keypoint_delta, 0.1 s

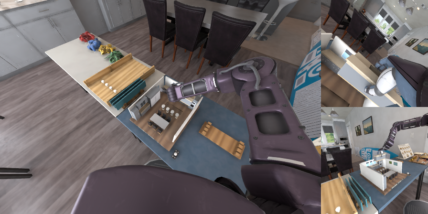R 134 517 416, 15 97 20, 59 -25 77, 39, tips 13 13 105, 20 65 105, 5 65 105, -8 36 47, -18 35 43. Base. Head 10 58. Camera 732, 0 85 53, 100 0 0

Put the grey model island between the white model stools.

R474534509508496512491503489t502524495i499488498m500488497r500499501l500500500 B500500500 E499500
